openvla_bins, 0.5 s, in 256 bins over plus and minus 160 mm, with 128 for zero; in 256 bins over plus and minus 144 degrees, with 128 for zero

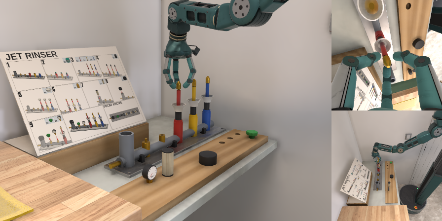R 45 -91 1086, 3 100 4, 15 3 -99, 29, tips 0 -23 153, 20 12 152, -19 11 153. Base. Camera 382, 0 -97 -25

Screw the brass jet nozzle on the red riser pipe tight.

128 128 128 128 114 124 50 128 128 128 128 128 128 128 128 128 128 128 128
